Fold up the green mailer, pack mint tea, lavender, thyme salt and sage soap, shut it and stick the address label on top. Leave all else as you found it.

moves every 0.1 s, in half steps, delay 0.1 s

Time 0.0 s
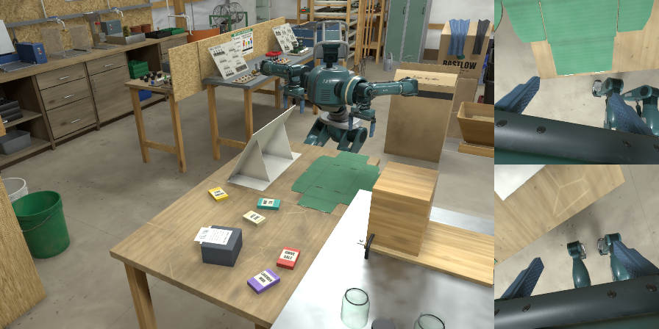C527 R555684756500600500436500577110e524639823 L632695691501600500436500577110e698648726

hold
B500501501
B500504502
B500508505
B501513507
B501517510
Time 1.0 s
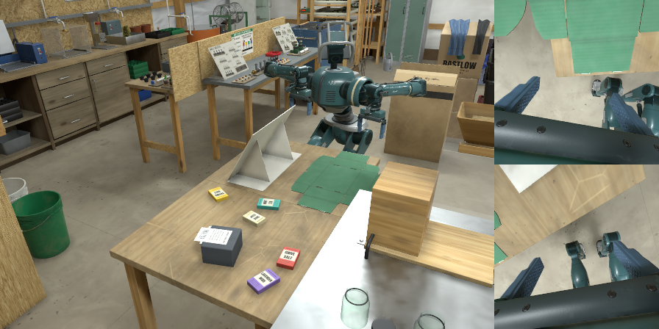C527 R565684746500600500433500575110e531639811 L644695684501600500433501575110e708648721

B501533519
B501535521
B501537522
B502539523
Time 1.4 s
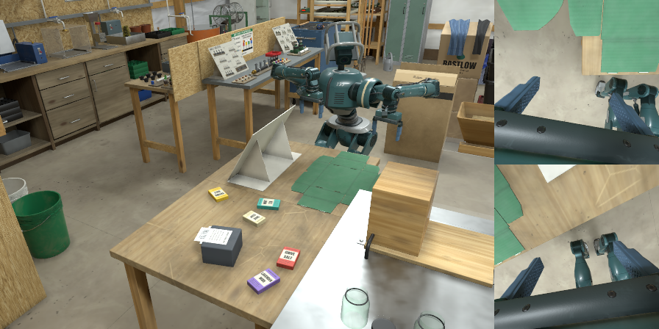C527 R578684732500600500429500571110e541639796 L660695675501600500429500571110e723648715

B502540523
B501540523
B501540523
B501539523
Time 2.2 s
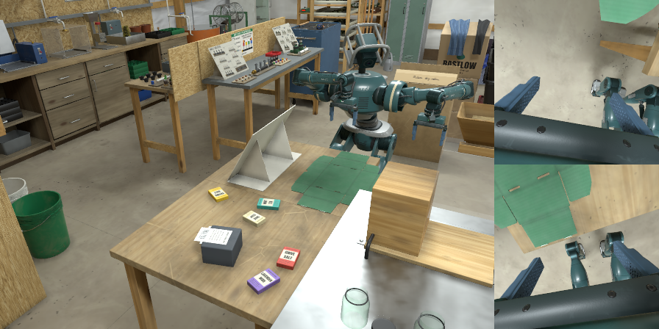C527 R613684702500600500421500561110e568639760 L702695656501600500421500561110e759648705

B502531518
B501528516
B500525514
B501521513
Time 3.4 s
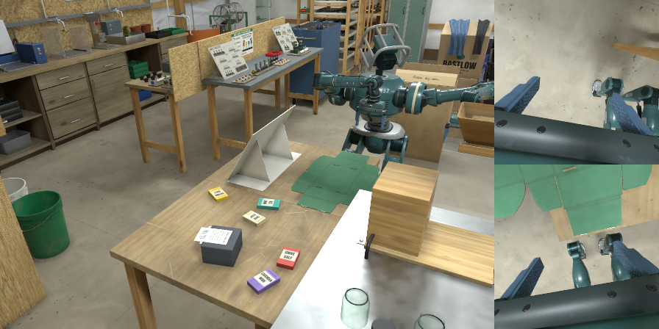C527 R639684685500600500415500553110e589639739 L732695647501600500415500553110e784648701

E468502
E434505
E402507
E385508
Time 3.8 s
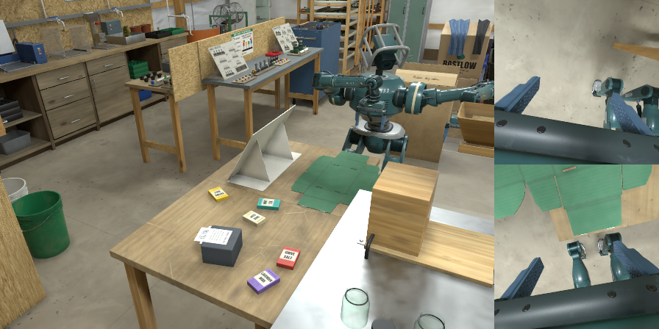C527 R639684685500600500415500553110e588639739 L732695647501600500415500553110e784648701

E388508
E411506
hold
hold
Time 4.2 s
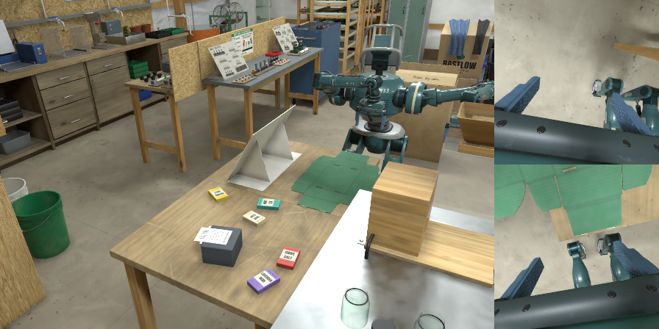C527 R639684685500600500415500553110e588639739 L732695647501600500415500553110e784648701

hold
hold
hold
hold
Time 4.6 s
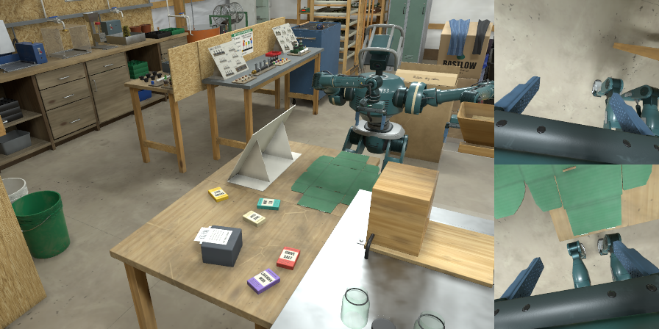C527 R639684685500600500415500553110e588639739 L732695647501600500415500553110e784648701

hold
R449484466478468514460
R397466431456438527460
R374446421449424540460e444480549
R377436428453424549460e447478554
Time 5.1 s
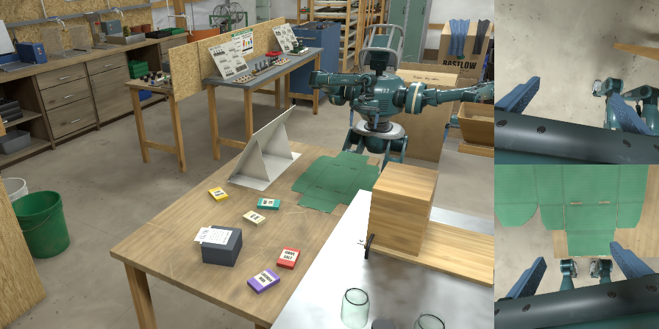C527 R626680676491597480404497528096e584638742 L732695647501600500415500553110e784648701

R382424437456426559460e451478557
R385418447460428566460e452482559
R393408458465434572460e455482561
R400402468470440576460e460484561
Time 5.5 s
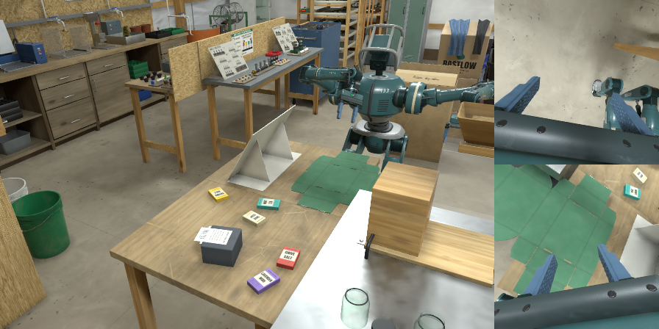C527 R599662663472574439415451480055e572633756 L732695647501600500415500553110e784648701

R410398479472444582460e463486564
R418396488475450587460e464488566
R430392500477456591463e467490567
R439392509478460592500e470494567
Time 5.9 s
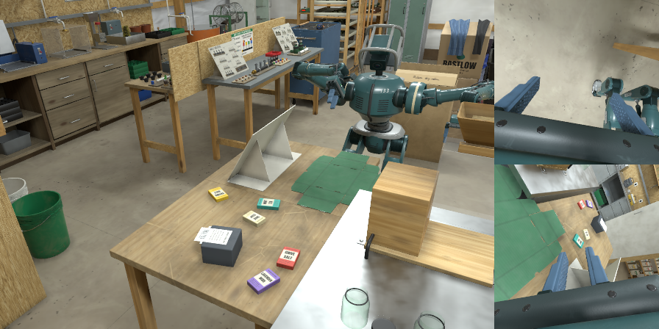C527 R582640660464540416469410470019e564630770 L732695647501600500415500553110e784648701

R451396518479464594500e471498571
R463398528480468596500e474500572
R480402540480472596500
R494410550477472595500
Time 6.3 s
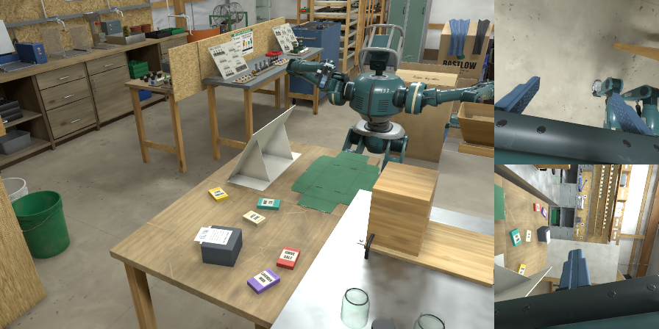C527 R574622664469508405532407482000e560630781 L732695647501600500415500553110e784648701

R512422563473470592500
R533434577469464588500
R565456599467448571500
R588476619469432554500
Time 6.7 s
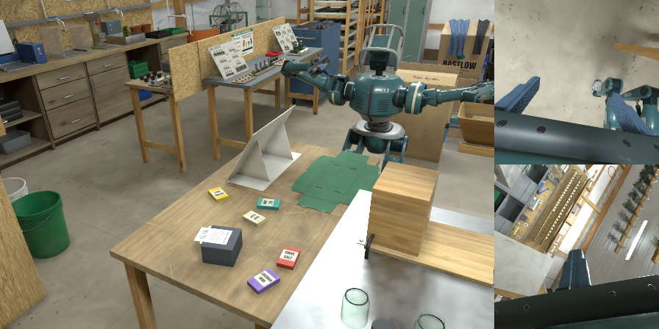C527 R579606678499477403583445512000e554635797 L732695647501600500415500553110e784648701

R605496633474424536500
R611510636477420530500
R608530636478424536500
R596550635474434550500
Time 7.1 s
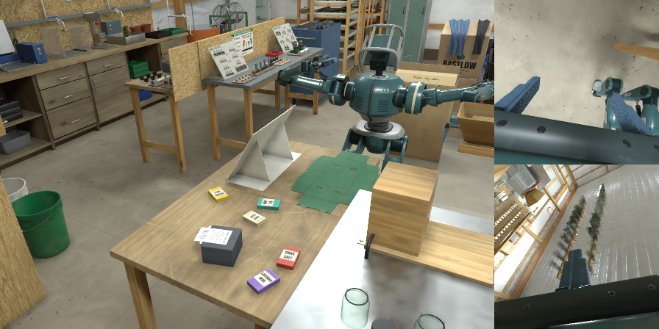C527 R600606705555467423574475563000e549652812 L732695647501600500415500553110e784648701

R578584620470448567500e503528537
R557614597466460583500
R530636568464472591500
R505650540465482594500
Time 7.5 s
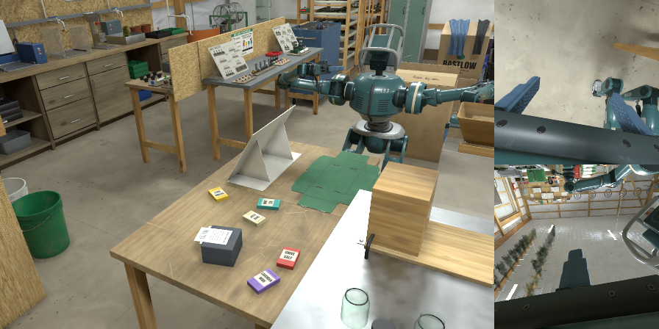C527 R615625729588492452548524584000e549660820 L732695647501600500415500553110e784648701

R475654517466488596500
R451650501467494598500
R427640486470496599500
R408628475470498599500e504496507
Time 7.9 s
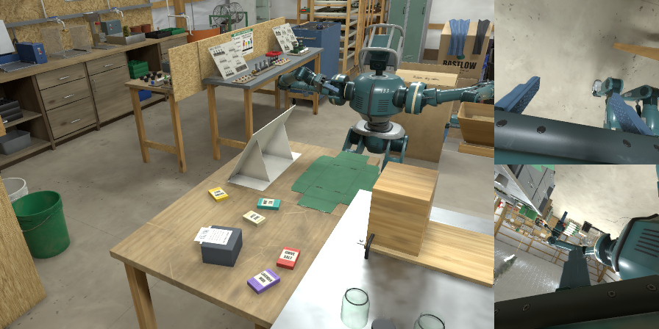C527 R609656732580540455510565575000e550662824 L732695647501600500415500553110e784648701

R388610466471500601500
R385586465473500592500
R422548475484500560500
R468516490
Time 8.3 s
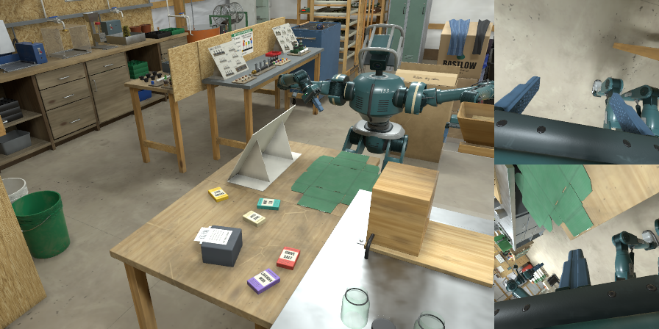C527 R587678726542572445462569561000e550662825 L732695647501600500415500553110e784648701

R496500497498502505500
hold
hold
hold
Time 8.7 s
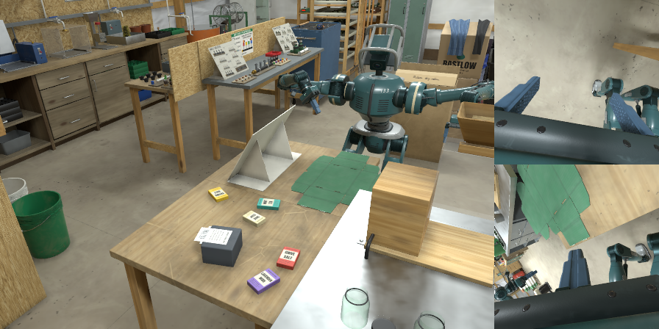C527 R585678725538573444459568560000e550662825 L732695647501600500415500553110e784648701

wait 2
L498500496498500501500
L495500491495500503500
L493502486488502504500
L490500480485502506500
L484498474481502507500
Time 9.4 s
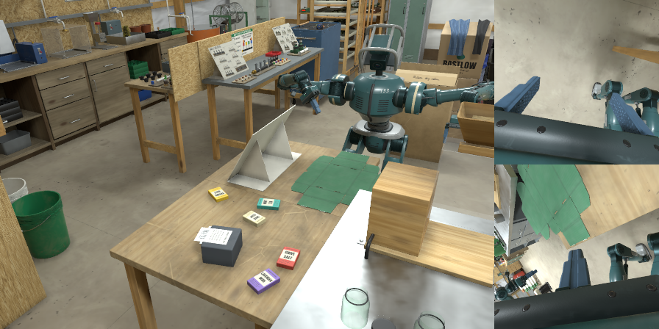C527 R585678725538573444459568560000e550662825 L731695645499600496416501554110e784649701

L481496467476504510500
L475494464472506512500e506528499
L467488458468508512500e508534498
L459482456463508515500e504534495
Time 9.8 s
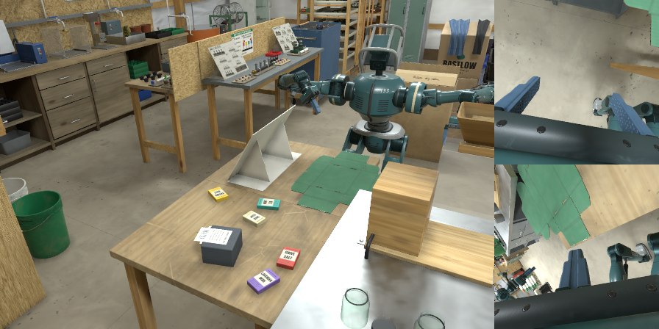C527 R585678725538573444459568560000e550662825 L727694639492598480417505556110e785653701

L451470453459510517500e504532495
L441458452456514518500e500530491
L431448454452516520500e498534488
L423434459447518523500e496536484
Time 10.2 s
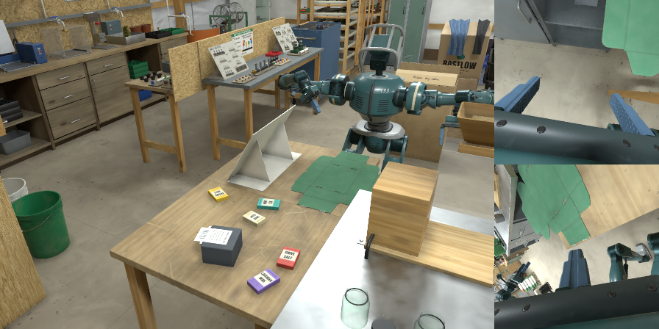C527 R585678725538573444459568560000e550662825 L717688630479587455421512560110e786660699

L416418460444520527500e491534482
L415408461442518528500e486530478
L415406458441516530500e482530473
Re503496501 L417402457442516532500e478522471
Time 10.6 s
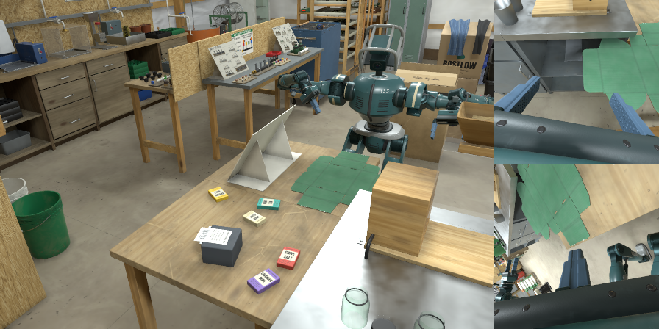C527 R585678725538573444459568560000e550662825 L700673621458558430426522563110e784668695

Re502498499 L417402462442520532500e475514468
Re502500499 L411398476440524528500e471508465
Re502500499 L403402496440528524500e466504464
L396404520438536519500e462498461
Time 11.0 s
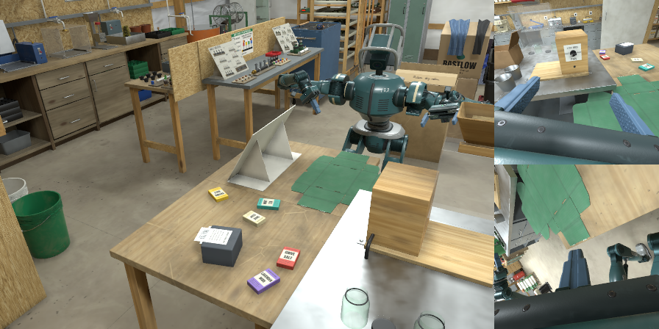C527 R585678725538573444459568560000e550662825 L682652614439516422429533562110e778672688

L384414542432542508500e456492458
L372430557425544494500e446488451
Re501502502 L364452568416540480500e432482447
L360476574407536472500
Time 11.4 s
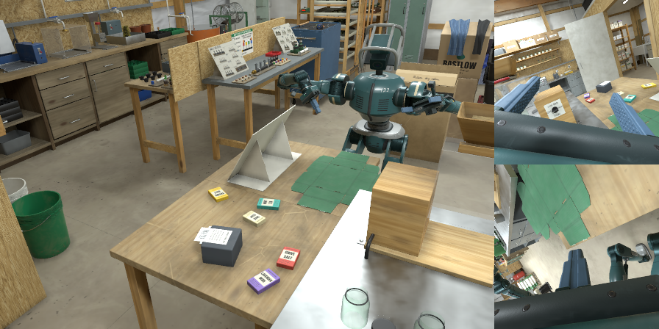C527 R585678725538573444459568560000e550662826 L654633624417476450448564556110e764670676

L361502580403536465500
L366526585401534461500e416466460
L375548589402534458500e416464467
L388572585406534456500
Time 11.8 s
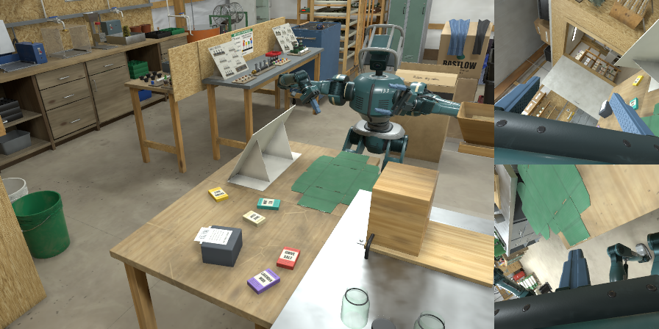C527 R585678725538573444459568560000e550662826 L629633639404476487475596514110e751665669

L405586574406534454500
L425596559411532454500
L443600543415530454500
L461600525422528453500
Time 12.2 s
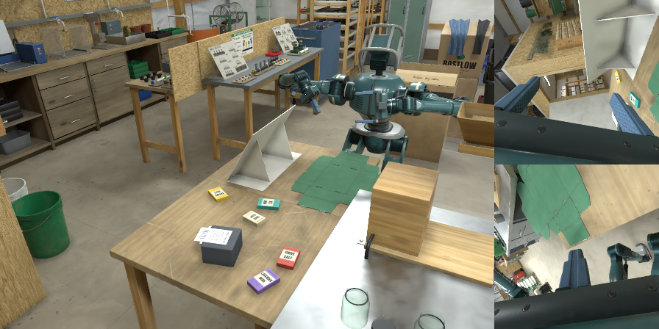C527 R585678725538573444459568560000e550661826 L609650654402511518501588452110e735656665

L477592507426526453500
L489580492433522453500
L500568482440520457500
L505554475449516461500
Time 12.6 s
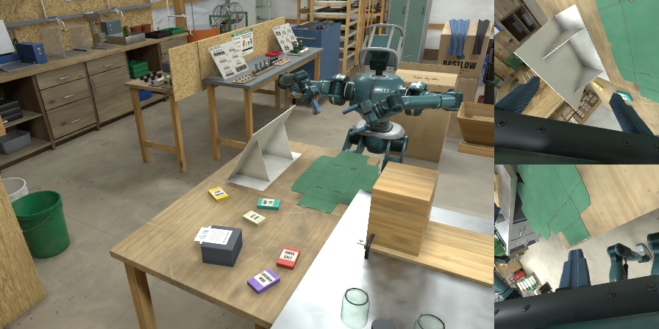C527 R585678725538573444459568560000e550661826 L604670657417552518511548413110e722646666

L510542472455514465500
L512532471462510470500
L513522473469508475500
L511514478477504481500
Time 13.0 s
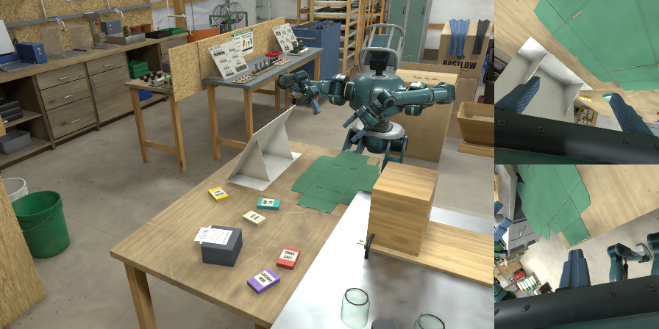C527 R585678725538573444459568560000e550661826 L606679651435576505508513401110e714640669

L508508485485502488500
L504504494492502493500
hold
hold
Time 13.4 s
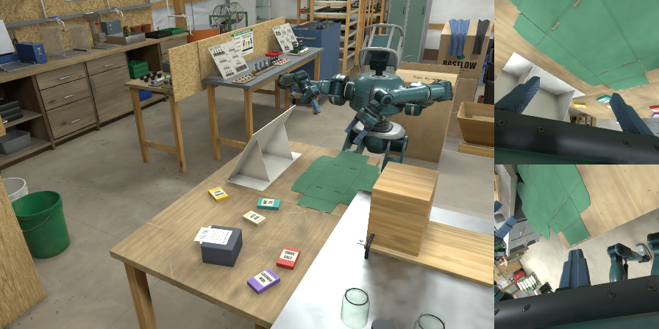C527 R585678725538573444459568560000e550661826 L607681647443582497506500400110e711637670

hold
R500506500e498512496 L500506500e501514497
R500520500e498526496 L500518500e501526497
R499536498e499538498 L500536500e501538497
